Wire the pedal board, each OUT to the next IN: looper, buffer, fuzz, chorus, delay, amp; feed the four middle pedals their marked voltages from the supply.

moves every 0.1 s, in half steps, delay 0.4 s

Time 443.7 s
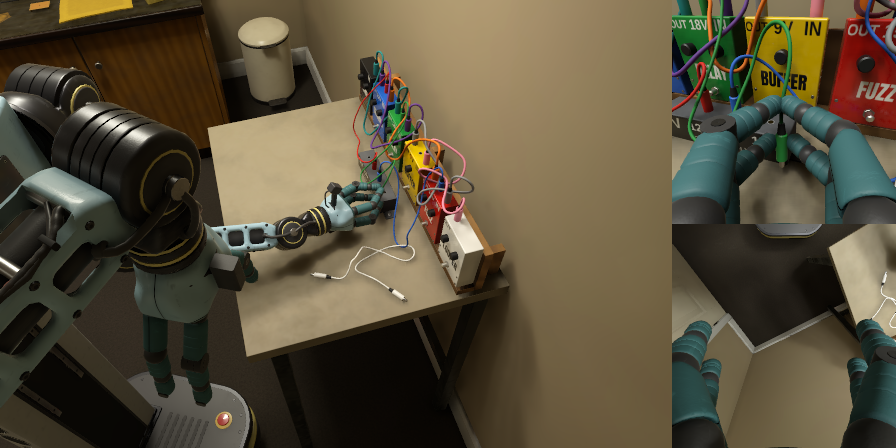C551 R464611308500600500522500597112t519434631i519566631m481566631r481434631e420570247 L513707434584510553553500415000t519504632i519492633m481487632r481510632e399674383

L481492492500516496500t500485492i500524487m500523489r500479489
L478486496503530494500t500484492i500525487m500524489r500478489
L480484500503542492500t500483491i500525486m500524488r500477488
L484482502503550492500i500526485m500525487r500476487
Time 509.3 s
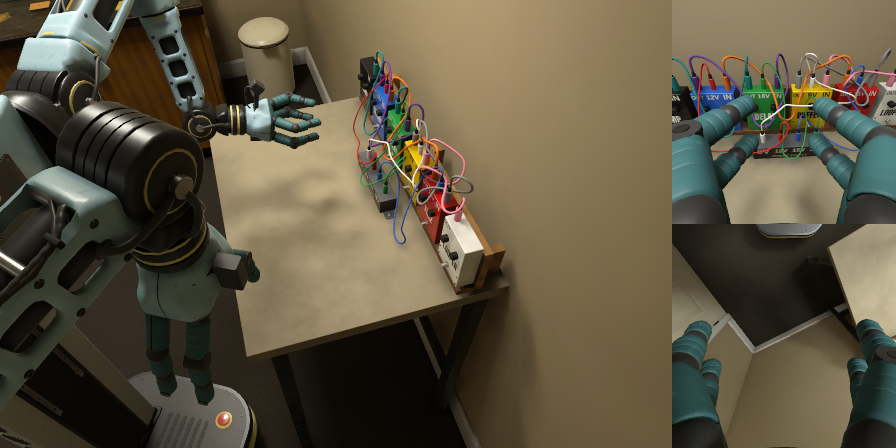C551 R464611308500600500522500597112t519434631i519566631m481566631r481434631e420570247 L479667453596519520520500402045t518531631i519470631m481470631r481530631e410583455

hold
hold
hold
hold
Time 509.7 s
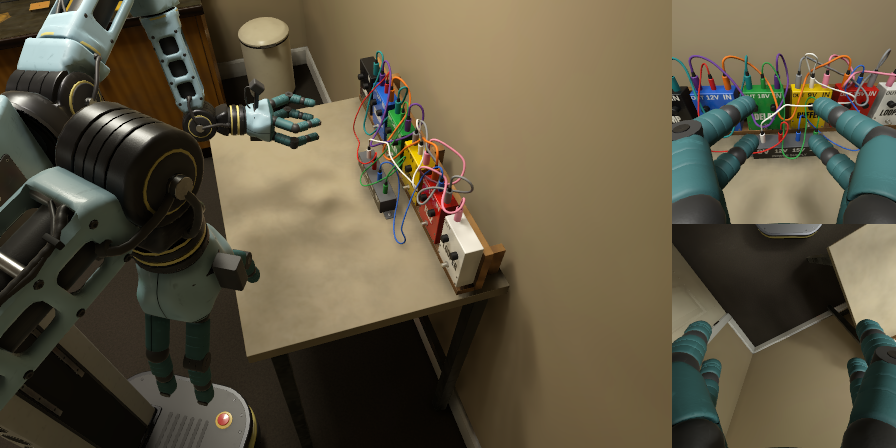C551 R464611308500600500522500597112t519434631i519566631m481566631r481434631e420570247 L479667453596519520520499402045t518531631i519470631m481470631r481530631e410583455

done
